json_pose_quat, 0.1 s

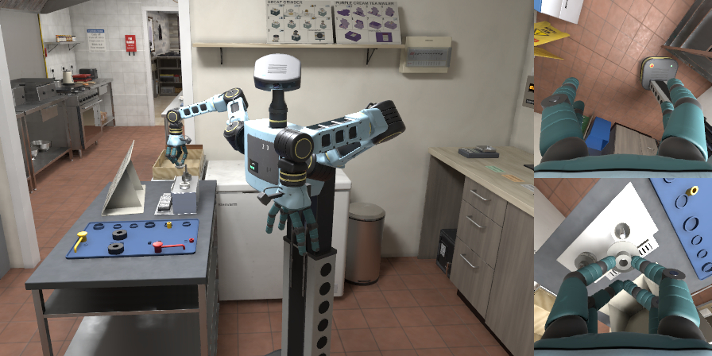R 152 -686 238, 2 0 -100, 92 39 2, 16, tips 19 -15 131, 19 17 131, -19 6 128, -19 -6 128. L 345 478 368, 0 0 -100, 0 -100 0, 112, tips 19 66 131, 19 -66 131, -19 -66 131, -19 66 131. Base. Camera 916 1228 820, -53 -79 -31, -83 55 1
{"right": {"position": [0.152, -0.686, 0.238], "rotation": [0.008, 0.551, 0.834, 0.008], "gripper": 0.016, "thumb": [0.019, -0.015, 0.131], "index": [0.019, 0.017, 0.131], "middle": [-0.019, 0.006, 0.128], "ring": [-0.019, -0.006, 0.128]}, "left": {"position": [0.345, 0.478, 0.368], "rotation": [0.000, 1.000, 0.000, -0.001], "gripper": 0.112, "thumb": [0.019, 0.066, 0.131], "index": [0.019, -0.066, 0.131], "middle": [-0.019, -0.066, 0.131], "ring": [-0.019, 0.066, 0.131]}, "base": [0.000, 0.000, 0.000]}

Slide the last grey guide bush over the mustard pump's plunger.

{"right": {"position": [0.149, -0.677, 0.236], "gripper": 0.001, "thumb": [0.019, -0.004, 0.127], "index": [0.019, 0.000, 0.124], "middle": [-0.019, 0.000, 0.125], "ring": [-0.019, 0.000, 0.125]}, "left": {"position": [0.345, 0.478, 0.367]}}
